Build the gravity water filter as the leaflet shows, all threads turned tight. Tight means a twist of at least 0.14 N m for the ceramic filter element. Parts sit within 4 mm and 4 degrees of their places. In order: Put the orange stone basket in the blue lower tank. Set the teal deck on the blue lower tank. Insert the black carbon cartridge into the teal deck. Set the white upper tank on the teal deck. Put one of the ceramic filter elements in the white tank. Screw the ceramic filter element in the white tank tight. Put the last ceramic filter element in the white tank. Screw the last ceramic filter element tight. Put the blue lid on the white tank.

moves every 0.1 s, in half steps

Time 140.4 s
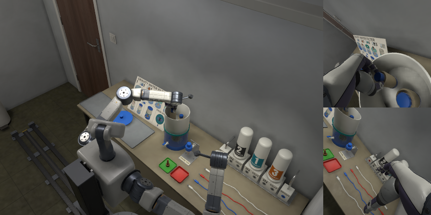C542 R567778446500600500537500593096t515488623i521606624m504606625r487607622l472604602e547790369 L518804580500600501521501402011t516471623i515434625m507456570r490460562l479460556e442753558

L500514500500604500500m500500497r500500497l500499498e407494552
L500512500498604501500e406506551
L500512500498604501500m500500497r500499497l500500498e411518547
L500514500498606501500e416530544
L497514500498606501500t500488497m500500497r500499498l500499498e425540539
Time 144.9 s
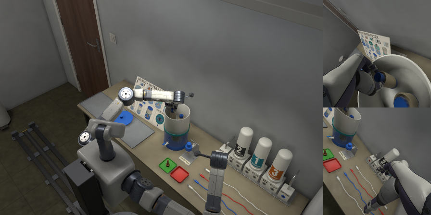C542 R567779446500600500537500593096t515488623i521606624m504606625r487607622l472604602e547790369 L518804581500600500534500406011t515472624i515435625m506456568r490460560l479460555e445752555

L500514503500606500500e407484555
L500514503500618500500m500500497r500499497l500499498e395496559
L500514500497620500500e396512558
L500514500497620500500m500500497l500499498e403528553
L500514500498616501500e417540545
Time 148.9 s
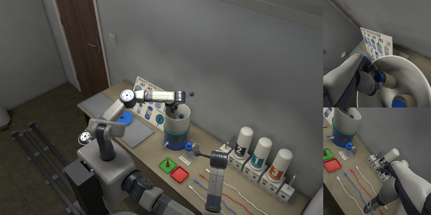C542 R567779446500600500537500593096t515488623i521606624m504606625r487607622l472604602e546789369 L518804581500600501544501410011t516472624i515435625m507457571r490460563l479461557e447758556

L500514500500570500500t501483495m500500497r500500497
L500518500498590501500m500500497r500500497l500500498e422496549
L500518500498600501500m500500497r500499497l500500498e413500550
L500520500498604501500e409510548
L502520499498606501500m500500497r500499497l500499498e414522545
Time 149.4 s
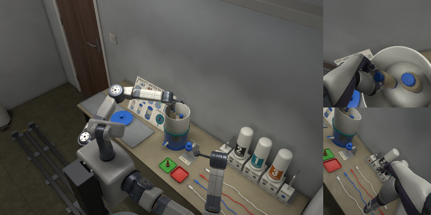C542 R567778446500600500537500593096t515488623i521606624m504606625r487607622l472604602e546789369 L518804581501600501467501406011t516471624i515435625m507457567r490459559l479460553e428757567

L500520500498602501500e422532539
L500520500498586501500m500500497r500499498l500499498e439530529
L500520500498566501500
L500520500498556501500
L498520501498556501500m500499499r500499499l500499499
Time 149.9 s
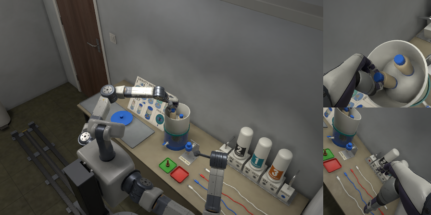C542 R567778446500600500537500593096t515488623i521606624m504606625r487607622l472604602e547790369 L518804581501600501416502445011t515471624i515435625m507457563r490458556l478459551e415762574

L498520501498558501500
L498520501500558503500
L498520501500558503500
L500518503498554504500
L500518503497536502500t497485496m500499500r499499500e504516502
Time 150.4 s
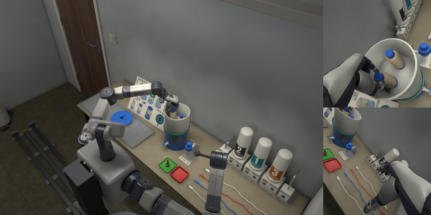C542 R567778446500600500537500593096t515488623i521606624m504606625r487607622l472604602e547790369 L518804581501600501401501489011t519471623i515434625m507456563r490458556l478458551e412769576

L498518501498518501500
L498518501
hold
Lt494486496
L500518503500508503500
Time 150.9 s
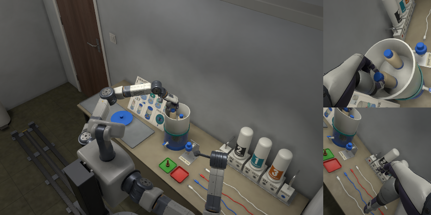C542 R567778446500600500537500593096t515488623i521606624m504606625r487607622l472604602e547790369 L518804581502600501400502493011t519470623i515434625m507455563r490457556l478458551e412769576

L500518503500522503500
L501518504500534503500
L501518504498540504500
L501518504498532501500t493486496i504520494
L501518502498518501500
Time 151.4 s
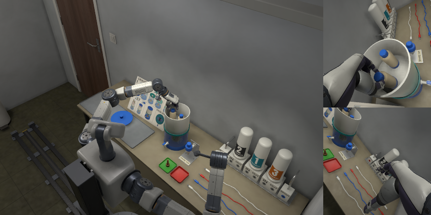C542 R567778446500600500537500593096t515488623i521606624m504606625r487607622l472604602e547790369 L518805581502600500402502518011t519471624i515434625m507455563r490457556l478458551e415773576

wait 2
L500518503t492485496
L500518503500500503500
L500516503500486503500
L500516503500470503500
L500512503500466503500
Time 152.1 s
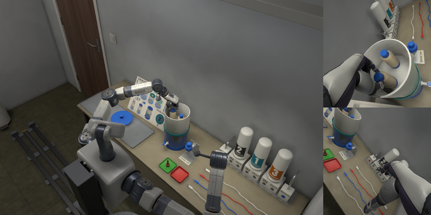C542 R567778446500600500537500593096t515488623i521606624m504606625r487607622l472604602e547790369 L518805581502600500400502510012t516472624i516435625m507455563r490457556l478458551e414772576

L500508503500470503500t495488497i501515496e490482500
L499508506500480503500t500496499i500505499
Lt503501500i499499500
Lt504503500i500497500
Lt503503500i500496500
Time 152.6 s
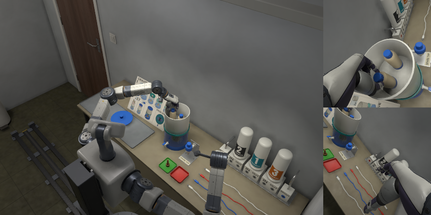C542 R567779446500600500537500593096t515488623i521606624m504606625r487607622l472604602e547790369 L518805581501600500400501495014t515474624i516433625m507455563r490457556l478458551e412769576

L500508503
Li500497500
Li500497500
L500502503
L500488503i500497501
L498464501i500497501
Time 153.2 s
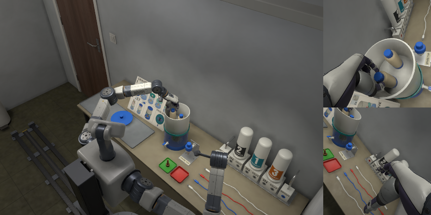C542 R567779446500600500537500593096t515488623i521606624m504606625r487607622l472604602e547790369 L517803581500600500400500495019t517476624i516429625m507455563r490457556l478458551e412769576

L492432503t500501500i500499500m500501502r500501502l500501501
L481408508500502500500t499505500i499496500m500501506r500502504l500502504
L449416525500506500500t499506500m500502507r501503505l501503504e467470499
L418440540500508500500t499505500m499501507r500501506l501501505e437482506
L394490554500508500500m499500506r500500504e413510513
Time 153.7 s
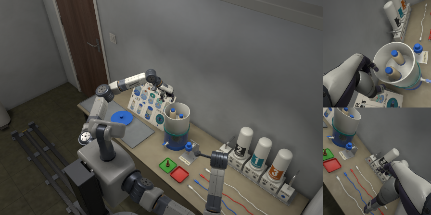C542 R568779446500600500537500593096t515488623i521606624m504606625r487607622l472604602e547790369 L506786587500600501400500499025t516481624i515425626m506457571r490460562l478461556e407763575

L388532556498510501500t499501500r500500504l501500502e403532513
L391566554498510501500r500500502l500500502
L399578551500508500500r500500502
L402584549500508500500r500500502l500500502
L404584547498508501500
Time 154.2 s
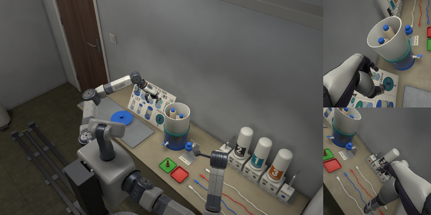C542 R567779446500600500537500593096t515488623i521606624m504606625r487607622l472604602e547790369 L479803600501600500400501506026t515482624i515424626m506456574r490459566l478461559e383774577

L405584546498508501500
L405588546500508500500e429532484
L404590547500508500500e433528482
L404586547500508500500e443526482
L404586547500508500500e453526482
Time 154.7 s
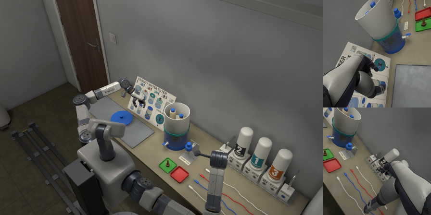C542 R567779446500600500537500593096t515488623i521606624m504606625r487607622l472604602e547790369 L455825612501600500401501514026t515482624i515424626m506456574r490460566l478461559e365782573

L405586546500510500500e462522485
L404588547501508502500
L404588547501508502500
L404586547500508500500
L406584548500508500500
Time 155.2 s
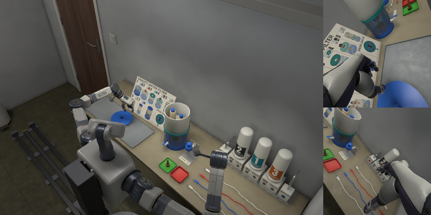C542 R567779446500600500537500593096t515488623i521606624m504606625r487607622l472604602e547790369 L430847624501600500402501521026t515482624i515424626m506456574r490460566l478461559e358788570

L411580544500508500500
L424572538500508500500
L441554528501506502500
L460536519501504502500
L483516510
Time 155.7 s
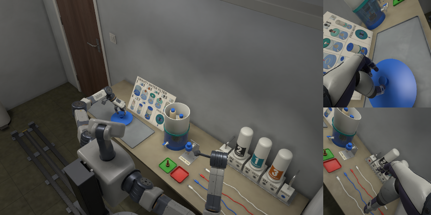C542 R567779446500600500537500593096t515488623i521606624m504606625r487607622l472604602e547790369 L414861632501600500403501526026t515482624i515424626m506456574r490460566l478461559e360793570

L494506505
hold
hold
L500514500
L501526502
L502534503
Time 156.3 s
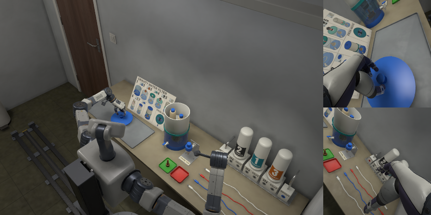C542 R567779446500600500537500593096t515488623i521606624m504606625r487607622l472604602e547790369 L414864632500600500403500526026t515482624i515424626m506456574r490460566l478461559e361795571

L502530503
L500520500e507500503
hold
hold
hold
hold
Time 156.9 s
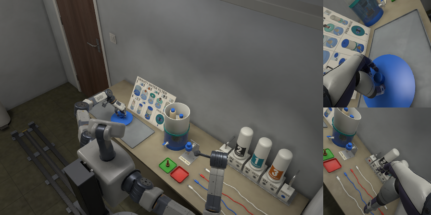C542 R567779446500600500537500593096t515488623i521606624m504606625r487607622l472604602e547790369 L414868633500600500403500526026t515482624i515424626m506456574r490460566l478461559e363796571

Lt500495500i500506500
hold
Li500506500
Lt500497500i500506499
Lt500497500i500506499
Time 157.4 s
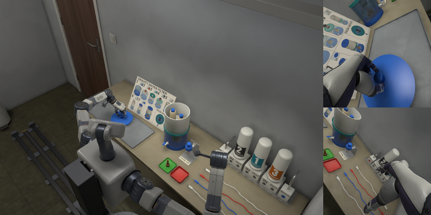C542 R567779446500600500537500593096t515488623i521606624m504606625r487607622l472604602e547790369 L414868633500600500403500526017t515477624i515432625m506456574r490460566l478461559e363796571

Lt500497500i500505500
Lt500496500i500499500
Lt500496499i500504499r500500499
Lt500490498i501510497m500500497r500500497l501500498
Lt501486496i502516495
L501490502i502515496m500500497r500500497l501500497
L503472500t501485496i502515496m500500497r500500497
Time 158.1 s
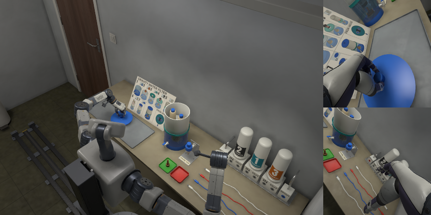C542 R567779446500600500537500593096t515488623i521606624m504606625r487607622l472604602e547790369 L414867633500600500403500526014t515474624i515434625m506456571r490460563l479461557e363796571

L513448493m500500497r500500497l501500498
L528424485m500500497r500500497l500500498
L547408473m500500497r500500497l500500498
L564396466
L575396461m500500497r500499497l500499498
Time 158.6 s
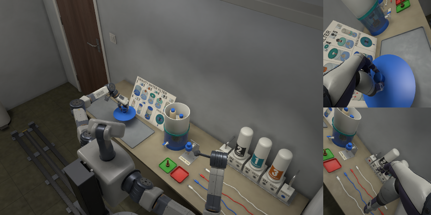C542 R567779446500600500537500593096t515488623i521606624m504606625r487607622l472604602e547790369 L425846627500600500403500526014t515474624i515434625m506456566r490460559l479461554e358790570

L578396458
L578396458m500500497l500499498e511470509
L580394457
L578396458m500499498r499499499l500499499
L578398458
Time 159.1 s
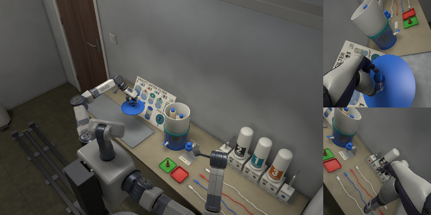C542 R567779446500600500537500593096t515488623i521606624m504606625r487607622l472604602e547790369 L445820616500600500403500526014t515474624i515434625m506455563r490459557l478459551e362783572

L578398461
L578396458r500499499
L578398458e559458517
L580398457e564452513
L586404455
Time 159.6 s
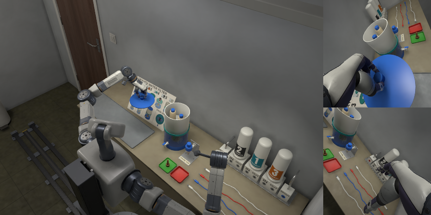C542 R567779446500600500537500593096t515488623i521606624m504606625r487607622l472604602e547789369 L465794606500600500403500526014t515474624i515434625m506455562r490458556l478459551e375774576

L593416450
L602428446
L609444443e589460500
L613462441e591466496
L618478437e592470490
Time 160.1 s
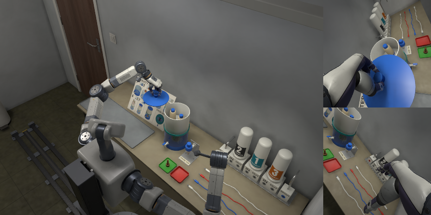C542 R567778446500600500537500593096t515488623i521606624m504606625r487607622l472604602e547790369 L492779592500600500403500526014t515474624i515434625m506455562r490458556l478459551e397764576

L619492436e593476485
L620498438
L614506440
L603516445
L578524458
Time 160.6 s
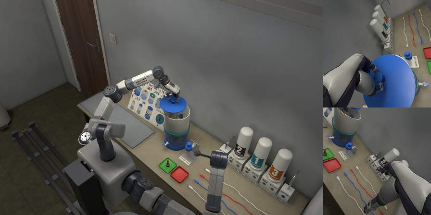C542 R568779446500600500537500593096t515488623i521606624m504606625r487607622l472604602e547790369 L520781577500600500403500526014t515474624i515434625m506455562r490458556l478459551e421760571

L549530472
L522526489
L506512498
L500502500
hold
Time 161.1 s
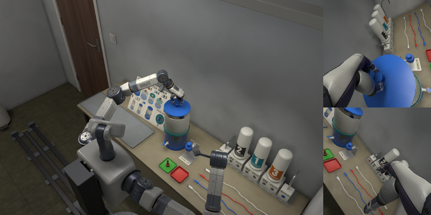C542 R567779446500600500537500593096t515488623i521606624m504606625r487607622l472604602e547790369 L525785574500600500403500526014t515474624i515434625m506455562r490458556l478459551e426762570

hold
L500510497e494498502
L500522497502500499500
L499530498
L500528500
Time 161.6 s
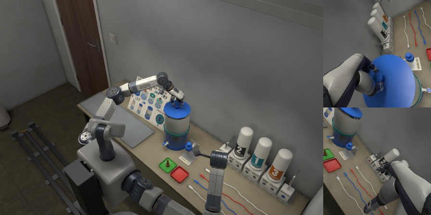C542 R567779446500600500537500593096t515488623i521606624m504606625r487607622l472604602e547790369 L525789574501600501403501526014t515474624i515434625m506455562r490458556l478459551e425763571

L500524500
L500518500
L500510500
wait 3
L500502500t501493498i501508498
Lt499500500i500500501
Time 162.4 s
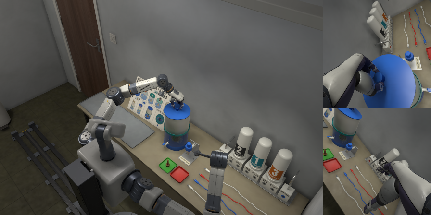C542 R567779446500600500537500593096t515488623i521606624m504606625r487607622l472604602e547790369 L525792574501600501403501526015t515475624i515434625m506455562r490458556l478459551e424765572

Lt500502500i500498500
Lt500504500i500496500
Lt500508500i500492499m500501503r500501502l500501501
Li500492500m500501506r500503503l500501504
Lt500504500m500500507r500502506l500501503
Lm500500506r500501504l501501505
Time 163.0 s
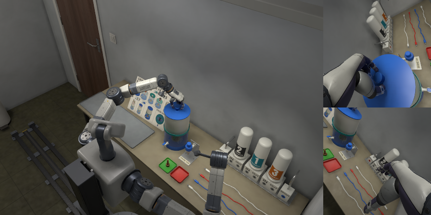C542 R567779446500600500537500593096t515488623i521606624m504606625r487607622l472604602e547790369 L525793574501600501403501526027t515482624i515425625m506456568r490460559l478460554e424766572

L500490500m500500506r500500503
L500472500r500500502l500500503
L490450503t500508500i500491500r500500502l500500502
L470430507m500500501r500500502l500500502
L436432517i500493500m500500501r500500502e449470507
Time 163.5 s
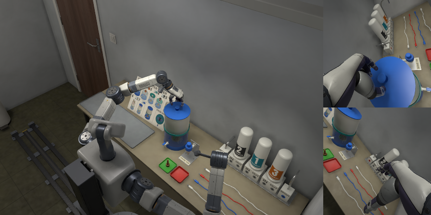C542 R568779446500600500537500593096t515488623i521606624m504606625r487607622l472604602e547790369 L522784574501600501403501526035t515488624i515418625m506456573r490460564l478460558e423762571

L400452525r500500502e412480519
L379474531r500500502l501501501
L382482531
L403486526
L433490516
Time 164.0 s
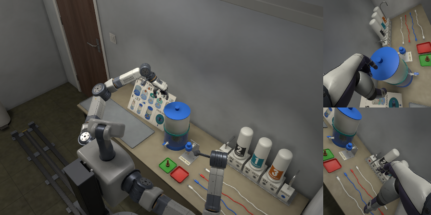C542 R567778446500600500537500593096t515488623i521606624m504606625r487607622l472604602e547790369 L496776581501600501403501525039t515491624i515416625m506456574r490460566l479461560e400761576

L463496507
L485498503
hold
hold
L500500500
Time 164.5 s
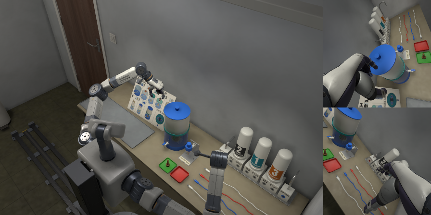C542 R567779446500600500537500593096t515488623i521606624m504606625r487607622l472604602e547790369 L491775582501600501403501526039t515491624i515416625m506456574r490460566l479461560e396762576

hold
hold
hold
hold
hold
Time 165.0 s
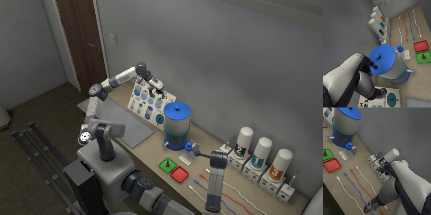C542 R567779446500600500537500593096t515488623i521606624m504606625r487607622l472604602e547790369 L491775582501600501403501526039t515491624i515416625m506456574r490460566l479461560e396762576

hold
hold
hold
hold
hold
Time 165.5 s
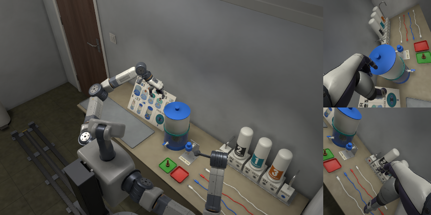C542 R567779446500600500537500593096t515488623i521606624m504606625r487607622l472604602e547790369 L491775582501600501403501526039t515491624i515416625m506456574r490460566l479461560e396762576

done
